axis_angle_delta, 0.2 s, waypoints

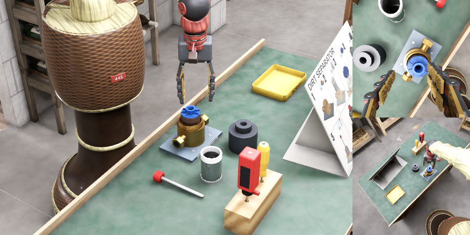R 703 19 174, 1 0 -100, -57 -82 -1, 66. Camera 1897 -740 1102, -71 41 -58, 52 85 -3

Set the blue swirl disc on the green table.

position: -1.1 -1.2 -0.2; rotation: -0.26 0.72 -0.65 0.9; gripper: 5.2
